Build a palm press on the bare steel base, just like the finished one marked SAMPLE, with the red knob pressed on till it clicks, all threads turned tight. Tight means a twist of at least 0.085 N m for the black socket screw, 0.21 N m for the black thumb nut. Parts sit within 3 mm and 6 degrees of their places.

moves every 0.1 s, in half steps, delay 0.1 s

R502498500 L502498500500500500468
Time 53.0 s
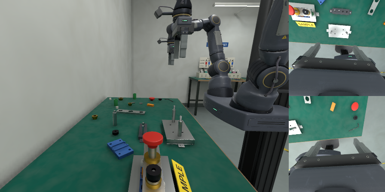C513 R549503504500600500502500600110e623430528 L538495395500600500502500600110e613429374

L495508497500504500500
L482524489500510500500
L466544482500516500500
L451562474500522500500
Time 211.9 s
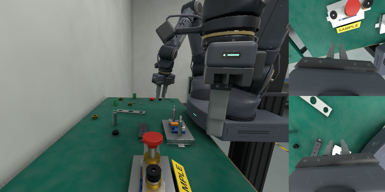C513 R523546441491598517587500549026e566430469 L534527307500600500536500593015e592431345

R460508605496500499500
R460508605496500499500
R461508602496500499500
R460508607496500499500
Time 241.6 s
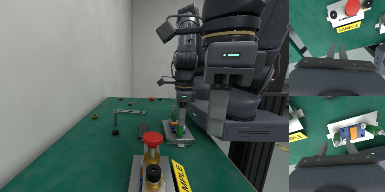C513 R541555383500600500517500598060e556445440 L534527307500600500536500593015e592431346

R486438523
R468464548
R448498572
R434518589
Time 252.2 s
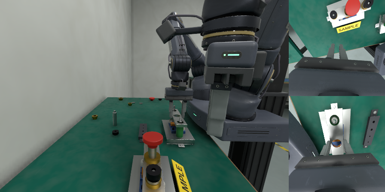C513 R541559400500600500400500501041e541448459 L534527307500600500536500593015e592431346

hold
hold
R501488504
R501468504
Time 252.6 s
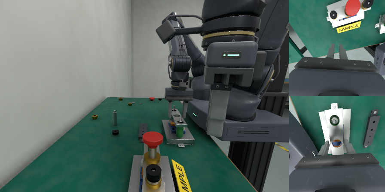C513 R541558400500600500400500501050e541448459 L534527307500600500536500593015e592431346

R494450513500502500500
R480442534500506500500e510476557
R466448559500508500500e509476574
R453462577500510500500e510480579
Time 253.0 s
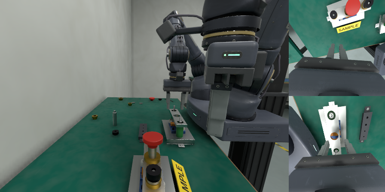C513 R538548405500600500400500503050e543444466 L534527307500600500536500593015e592431346

R446480587500512500500e512488577
R443496591500514500500e508494570
R445510591500514500500e505500562
R443516591500514502500
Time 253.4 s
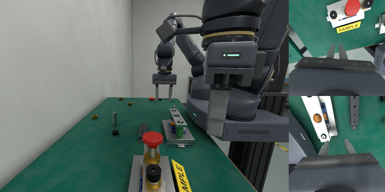C513 R526545423500600500401500512050e545441482 L534527307500600500536500593015e592431345

R445520591500514502500
R445520591500514500500
R443520591502514500500
R441520592502514500500
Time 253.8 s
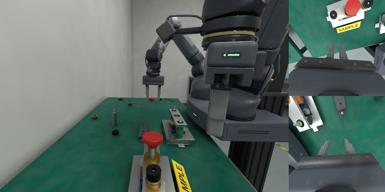C513 R514550442500600500403500523050e546442494 L534527307500600500536500593015e592431345

R445518589500512502500
R443518591500514502500
R445518591500514500500
R447520589500514500500
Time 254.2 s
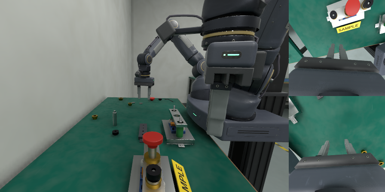C513 R502554461500600500405500532050e546445503 L534527307500600500536500593015e592431346

R445520589500514502500
R443520589500514502500
R445518589500512500500
R443520591500514500500
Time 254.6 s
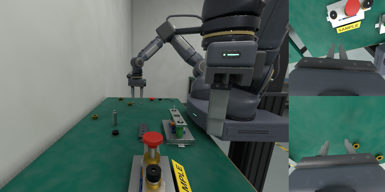C513 R488559483500600500410500543050e543452512 L534527307500600500536500593015e592431346

R446522585500514502500
R448524582500512502500
R459530568500510502500e478544526
R478538538
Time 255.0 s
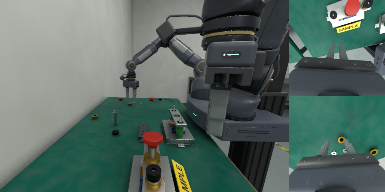C513 R478564499500600500413500550050e540458516 L534527307500600500536500593015e592431346

R493534516
hold
hold
hold
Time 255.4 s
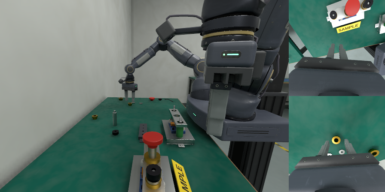C513 R476569502500600500414500551050e537463518 L534527308500600500536500593015e592431346

hold
hold
R502500498
hold
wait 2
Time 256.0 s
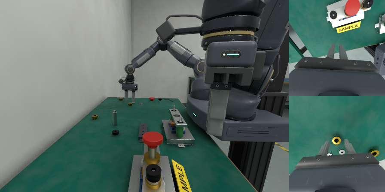C513 R476569502499600500414500551050e537463518 L534527308500600500536500593015e592431346

R502510500
R504522499
R504526501
R504522501
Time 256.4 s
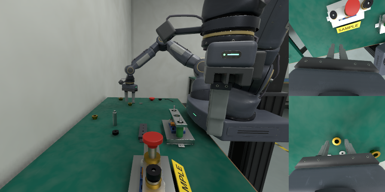C513 R476572501500600500414500551050e535465518 L534527307500600500536500593015e592431346

R502512502
hold
hold
hold
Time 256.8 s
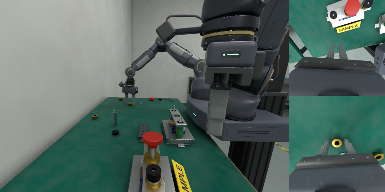C513 R477575502499600500414500551050e535466518 L534527307500600500536500593015e592431346

R502500500500500500460
R502500500500500500460
R502498500500500500460
hold
R500498500500500500460
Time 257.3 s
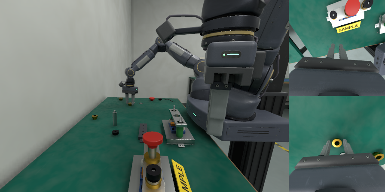C513 R477575502500600500414500551031e535466518 L534527308500600500536500593015e592431346

hold
hold
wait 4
R506476497
R510454488
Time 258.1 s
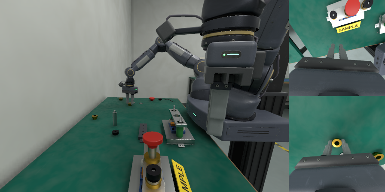C513 R476575502500600500414500551031e535466518 L534527308500600500536500593015e592431346

R528446463
R550454438
R561460422
R568466415
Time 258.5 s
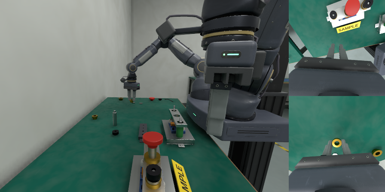C513 R484564492499600500414499551031e541454514 L534527308500600500536500593015e592431346

R570470414
R570470414
R568468415
R568468413
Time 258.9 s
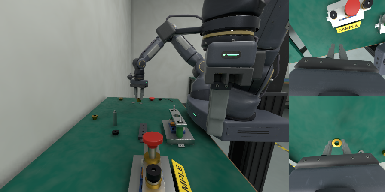C513 R496559476499600500414499551031e545448508 L534527307500600500536500593015e592431346

R570470412
R570470414
R568470415
R568468415e511482468
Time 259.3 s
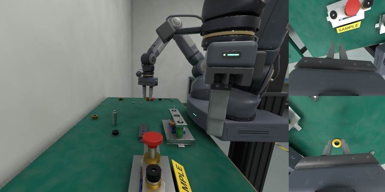C513 R510552457499600500414499551031e550441500 L534527307500600500536500593015e592431346

R568468415
R568470415
R568470415
R571470416
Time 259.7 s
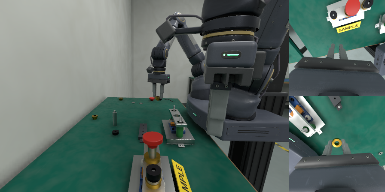C513 R524546438499600500414499551031e553437492 L534527307500600500536500593015e592430345

R569474417
R565480419
R545506445
R524528473
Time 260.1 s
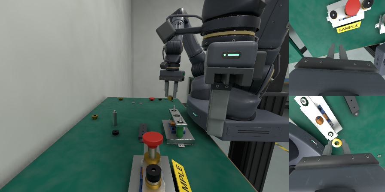C513 R540541419499600500414499551031e554435479 L534527307500600500536500593015e592430345

R509526492
hold
hold
hold
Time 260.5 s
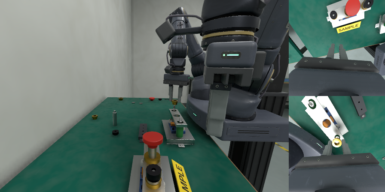C513 R541545416500600500414500551031e552436476 L534527307500600500536500593015e592430345

hold
R501498504
hold
R501500504
hold
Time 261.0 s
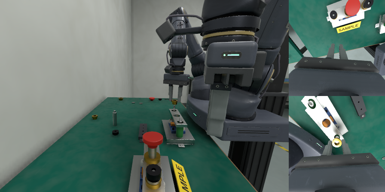C513 R541545417500600500414500551031e552436476 L534527307500600500536500593015e592430345

hold
hold
R503500504
R503504504
R500508502
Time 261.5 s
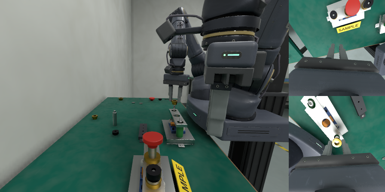C513 R541545417500600500414500551031e552436476 L534527307500600500536500593015e592430345

R502510502
R502510502
R502510502
R502510502
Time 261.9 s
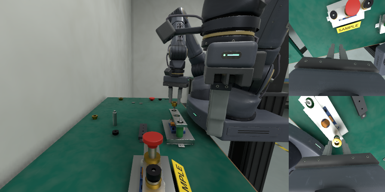C513 R541548417500600500414500551031e551437475 L534527307500600500536500593015e592430345

R502510502
R502508502
R502508502
R502510502
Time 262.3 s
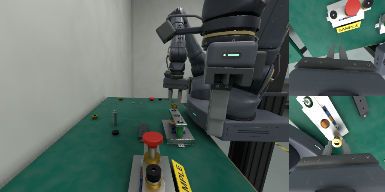C513 R541550417500600500414500551031e550438474 L534527307500600500536500593015e592430345

R500510502
R500510502
R502510502
R502510502
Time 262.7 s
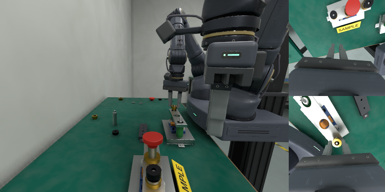C513 R541553417500600500414500551031e549439472 L534527307500600500536500593015e592430345

R502508502
R500508502
R502510502
R502510502
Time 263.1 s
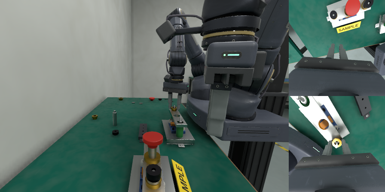C513 R541555417500600500414500551031e548439471 L534527307500600500536500593015e592430345

R502510502
R500506502
R502498502
hold
hold
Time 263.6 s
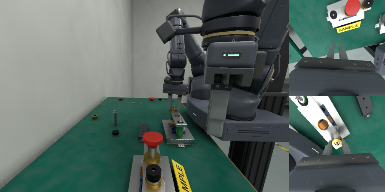C513 R541556417500600500414500551031e547440470 L534527307500600500536500593015e592431345

hold
hold
hold
R500500502500500500517
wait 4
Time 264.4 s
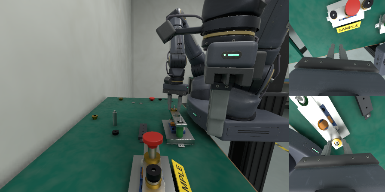C513 R541556417500600500414500551048e547440470 L534527307500600500536500593015e592430345

hold
R502498502
R502482502
R502462502
R492446503498502500500
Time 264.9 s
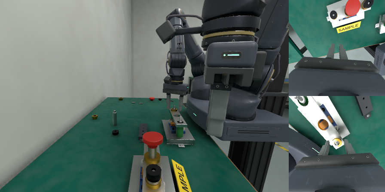C513 R541554417500600500414500551048e549439472 L534527307500600500536500593015e592430345

R477440506498506500500
R447456511498514502500
R415488515496522503500
R396506518495526505500
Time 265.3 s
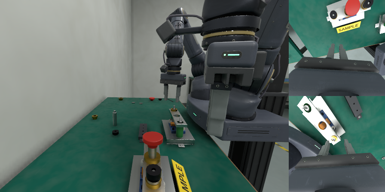C513 R535544418499600499417500556048e551437478 L534527307500600500536500593015e592430345

R390510520495528505500
R394510521495528507500
R390512521495528507500
R390512521495528507500
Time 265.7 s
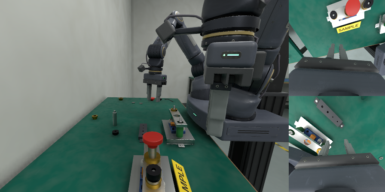C513 R512546422495600496430500571048e545441480 L534527307500600500536500593015e592430345

R390512520495528507500
R390512521495528507500
R392512519495528507500
R392514521495528509500e458544493
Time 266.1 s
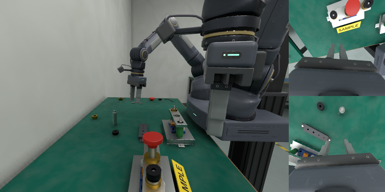C513 R489549426490599494446500584048e537447479 L534527307500600500536500593015e592430345

R394514519497528509500
R390518521497528509500
R394522519497528507500
R396528518495526507500
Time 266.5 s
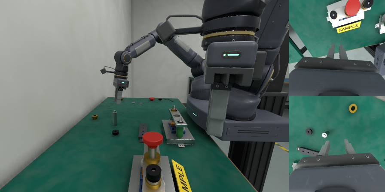C513 R465552430484599495464499593048e529458477 L534527307500600500536500593015e592430346

R396532520497526509500
R400536520497526509500
R403540517497524509500
R429544513499518506500
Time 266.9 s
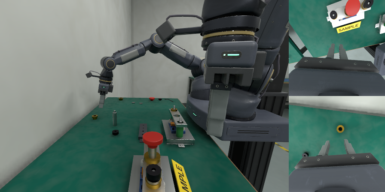C513 R440561435479598497486500599048e517479470 L534527307500600500536500593015e592430346

R463546507501510504500
R488532502
hold
R502500502498500502500
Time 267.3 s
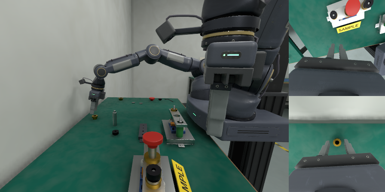C513 R432569437477597498492500600048e515488467 L534527307500600500536500593015e592430346

hold
hold
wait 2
R502498500
hold
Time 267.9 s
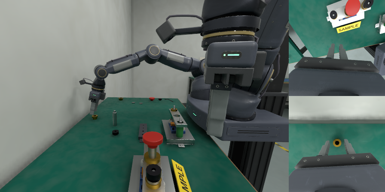C513 R432569437476597498492500600048e515487468 L534527307500600500536500593015e592430346

hold
hold
R504510501
R507520503
R507526503
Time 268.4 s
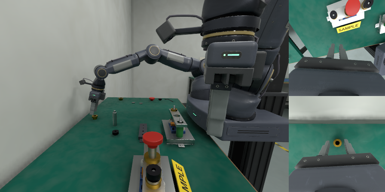C513 R432569436476597498492500600048e515487467 L534527307500600500536500593015e592430346

R505522503
R502514502
hold
hold
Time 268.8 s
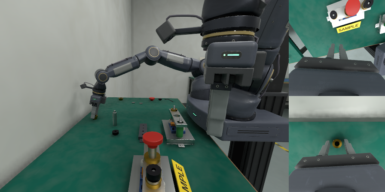C513 R433574436476597498492500600048e515489467 L534527307500600500536500593015e592430346

hold
R502498502500500500460
R502498502500500500460
R502498502500500500460
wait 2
R502498502500500500465
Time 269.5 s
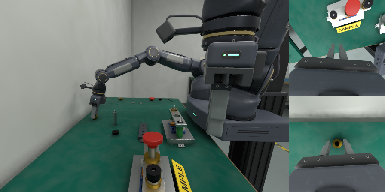C513 R433574436476597498492500600035e515489467 L534527307500600500536500593015e592430346

hold
hold
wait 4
R504476499
R509454496
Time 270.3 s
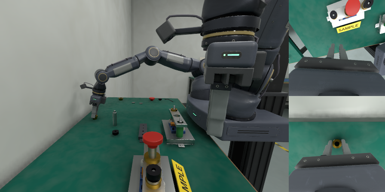C513 R433574436476597498492500600030e515489467 L534527307500600500536500593015e592430346

R530436487
R555434478
R570432469e534414508
R581436463e540418505
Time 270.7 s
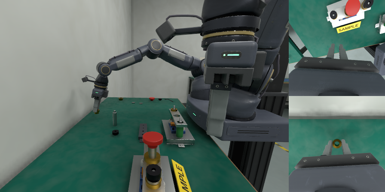C513 R441561432476597498492500600030e520472469 L534527307500600500536500593015e592430346

R584444461
R588450460
R590460460
R594470457
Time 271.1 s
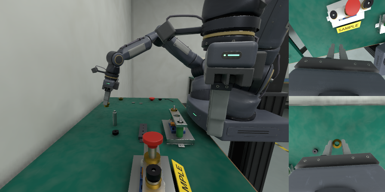C513 R456551425476597498492500600030e528460468 L534527307500600500536500593015e592431346

R598478454
R598482454
R598486454
R598486454
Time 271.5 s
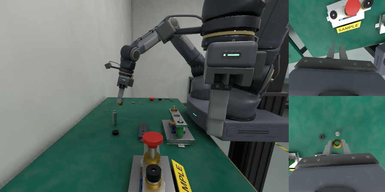C513 R476546415476597498492500600030e538449464 L534527307500600500536500593015e592431346

R598486454
R598486454
R596486457e539478479
R596488457e539480479
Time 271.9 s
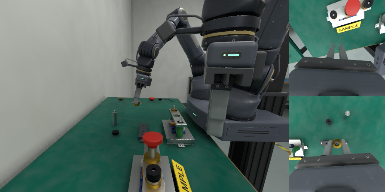C513 R496543404476597498492500600030e548442459 L534527307500600500536500593015e592431346

R598486454e540482475
R596486455
R596488457
R598488456
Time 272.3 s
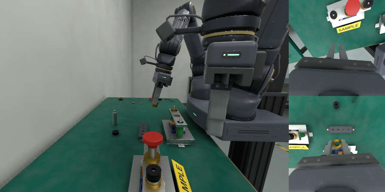C513 R517541394476597498492500600030e557438454 L534527307500600500536500593015e592430345

R598492454
R586500458
R558518473
R528532489
